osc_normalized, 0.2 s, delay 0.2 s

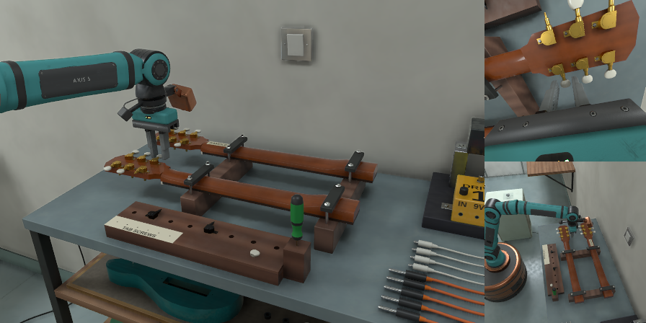R 802 -219 98, 0 0 -100, 7 100 0, 26. Base. Camera -72 -845 555, 83 37 -42, 39 -92 -4

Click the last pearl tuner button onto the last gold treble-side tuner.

[-0.038, -0.050, 0.092, 0.001, 0.003, -0.140, 0.53, 0.000, 0.000, 0.000]
